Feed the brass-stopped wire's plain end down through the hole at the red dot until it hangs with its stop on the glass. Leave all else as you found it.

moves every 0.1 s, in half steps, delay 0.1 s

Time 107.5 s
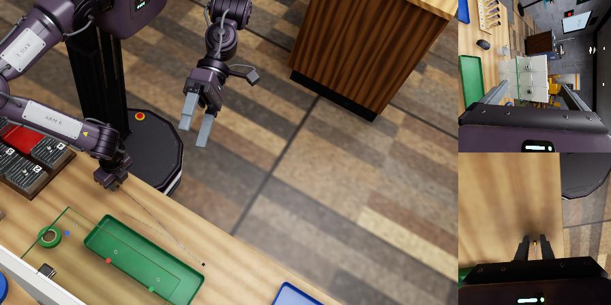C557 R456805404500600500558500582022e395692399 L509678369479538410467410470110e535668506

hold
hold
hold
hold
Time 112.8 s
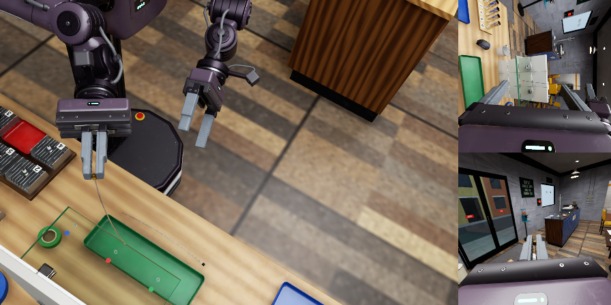C557 R472644326514500401401500486007e390635422 L509678369479538410467410470110e535668506

hold
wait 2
R500496506
hold
hold
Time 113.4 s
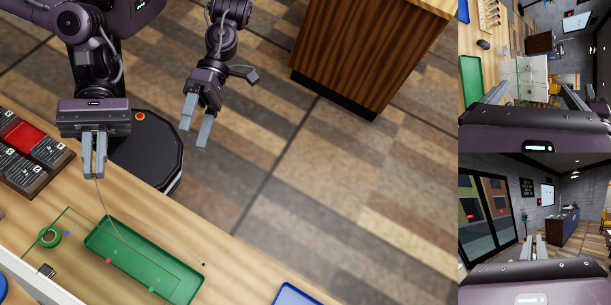C557 R472644327514500401401500486007e390635422 L509678369479538410467410470110e535668506

hold
R494502503
R490506503
R490506503
R488506503
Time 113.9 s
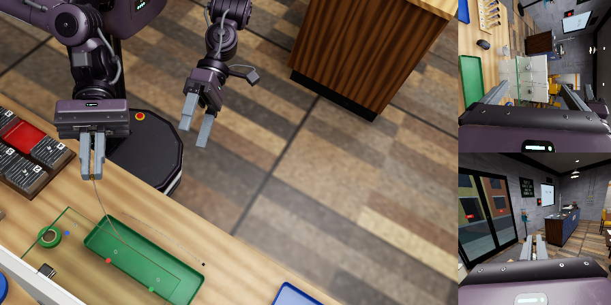C557 R471645326514500401401500486007e389635423 L509678369479538410467410470110e535668506

R488506501
R488506501
R490506503
R492504503
